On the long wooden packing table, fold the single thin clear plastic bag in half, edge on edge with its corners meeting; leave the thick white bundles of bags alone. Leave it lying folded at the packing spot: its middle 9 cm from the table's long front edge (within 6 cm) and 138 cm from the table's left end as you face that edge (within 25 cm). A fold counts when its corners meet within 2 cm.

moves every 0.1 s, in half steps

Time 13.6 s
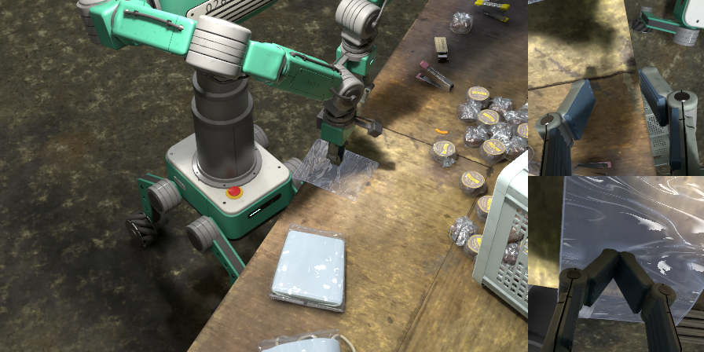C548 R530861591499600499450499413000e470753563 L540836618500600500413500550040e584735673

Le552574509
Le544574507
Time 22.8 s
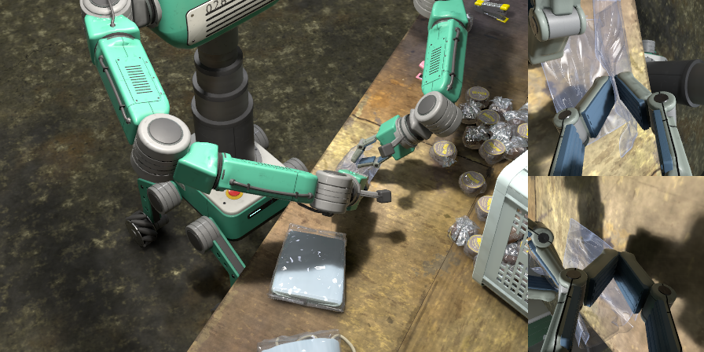C548 R542857566537569563465573441000e441793540 L541850580430571510436432537003e587795658

R491450456 L504504500502500502500
R475440464498500500510e480476488 L508512498504500506500
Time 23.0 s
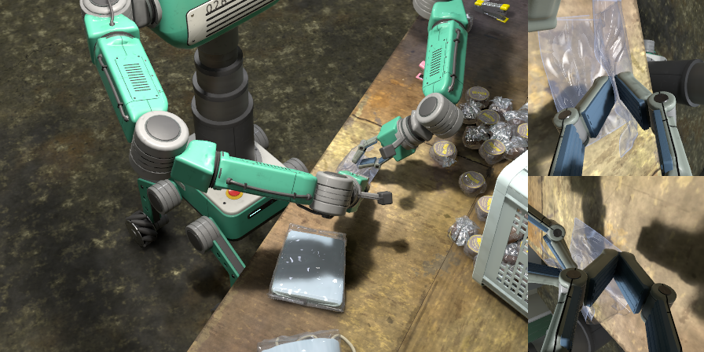C548 R542853561537569563465573441000e441791539 L541850580430571510437432537003e587796658

R470448484490500504500 L508516498504500508500
R474466506482500510523 L508516496504500508500
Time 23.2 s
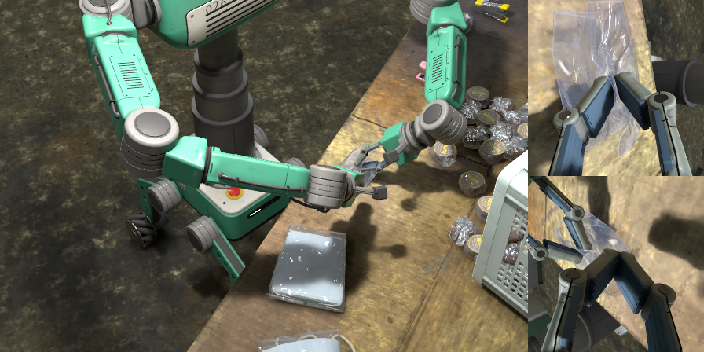C548 R538846559535572560464569438003e437787538 L542853579427568512439429535003e585798657

R480478524474500516500 L508518496502500506500
R484488532468500518524 L508522500502500504500
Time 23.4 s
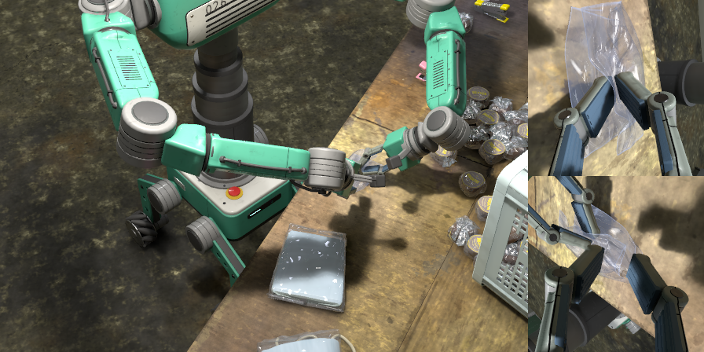C548 R536845561532578554461563433023e437780537 L543855579426566513441427535003e584800655

R487492538466500521500 L506518500502500504500
R487492540466500521515e536438519 L504516500
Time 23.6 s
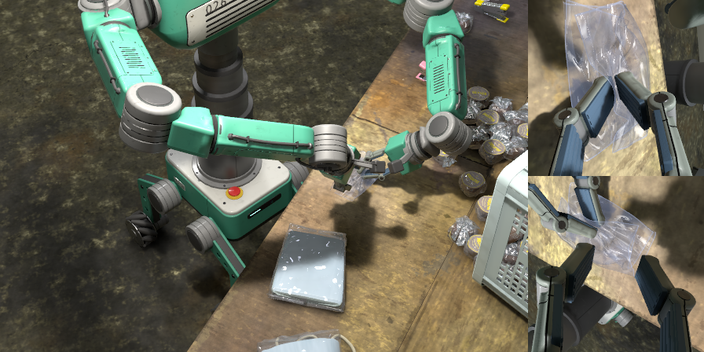C548 R535844564526586544456551426037e439772539 L544857578425565513442426534003e582801654

R487492540466500521500 Le486516492
R485492540468500520515 L500502504
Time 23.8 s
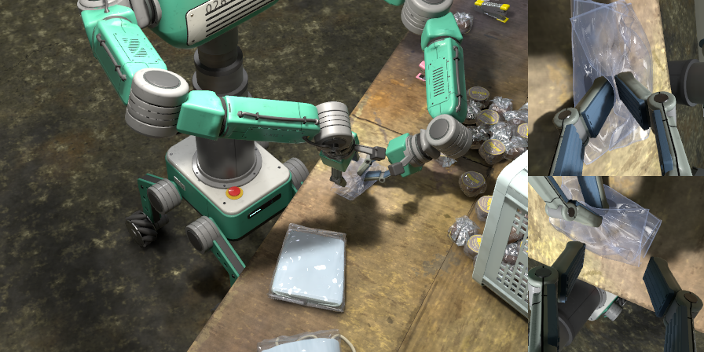C548 R533844569518594530452535419055e443765541 L544858578425565513442426534003e581803654

R485494540468498520500
R487494538466498519515
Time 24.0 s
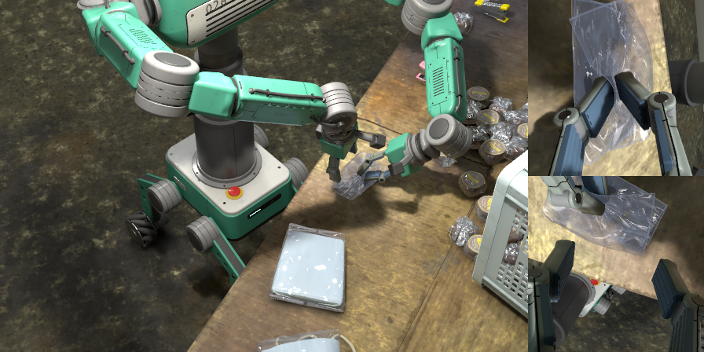C548 R531843573511598519451522416069e448758545 L544858578425565513442426534003e581803654

R489498536466500519500
R493504536468500518511
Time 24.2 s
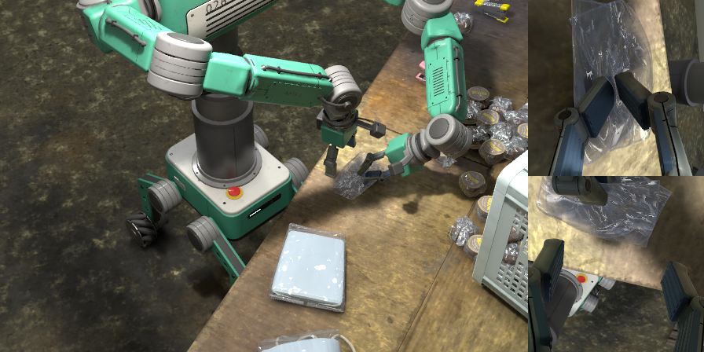C548 R530844577504600507450508414082e454752551 L544858578425565513442426534003e581803654

R499518540478500514500
R505530542490500506504e544512527
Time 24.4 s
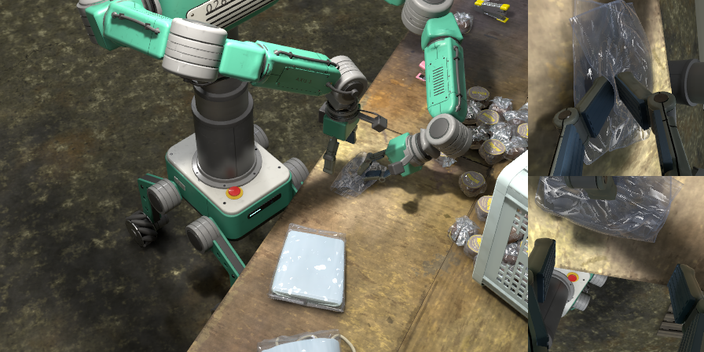C548 R530846581500600500450500414091e460749556 L544858579425565513442426534003e581803654

R507532534e530526512
R506524522
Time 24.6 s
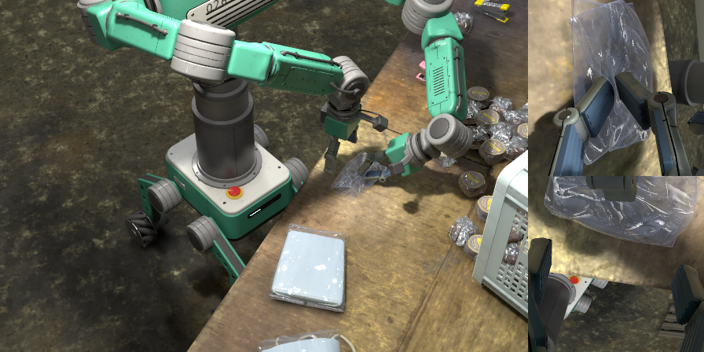C548 R531850584500600499450499414092e463751558 L544858578425565513442426534003e581803654

R504512510
hold
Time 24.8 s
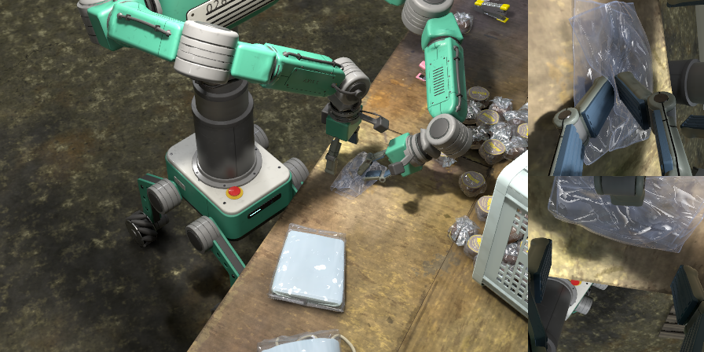C548 R532851585500600499450499414092e465752559 L544858578425565513442426534003e581803654

hold
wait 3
L496496500
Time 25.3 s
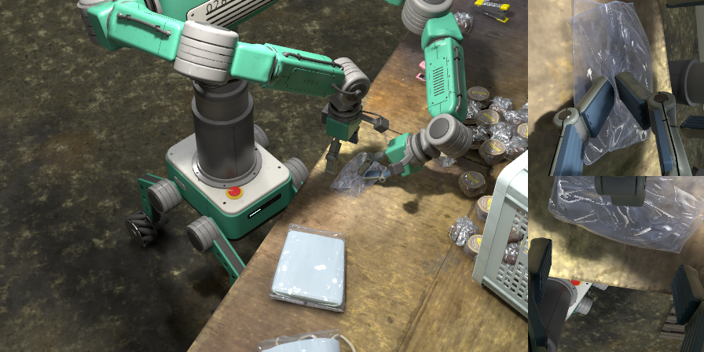C548 R532851585500600500450500414092e465752558 L544858578425565513442426534003e581803654

hold
hold
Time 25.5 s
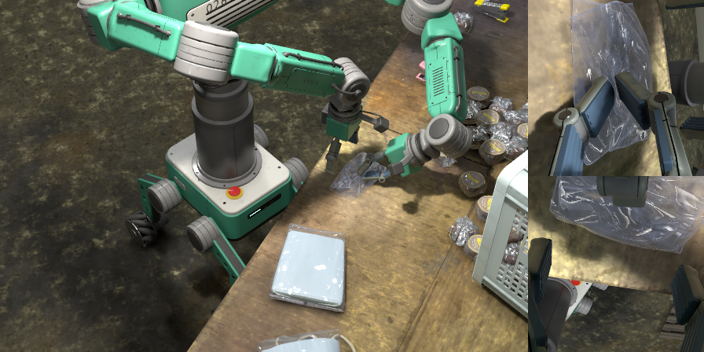C548 R532851585500600500450500414092e465752558 L544858578425565513442426534003e581803654

hold
R498504500
